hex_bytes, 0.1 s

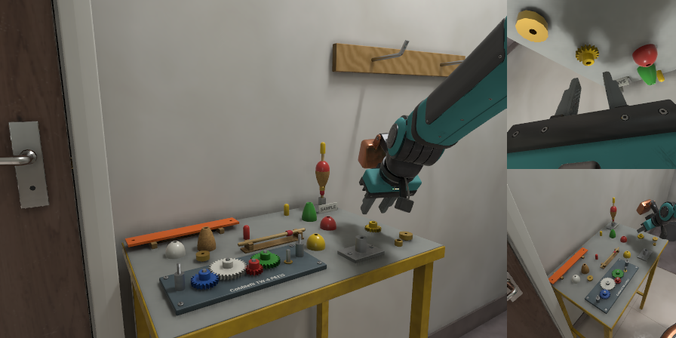R 283 233 751, -9 77 63, -99 0 -14, 36. Camera 289, 0 17 98, 100 2 0

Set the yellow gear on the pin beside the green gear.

839804841800800800AC5
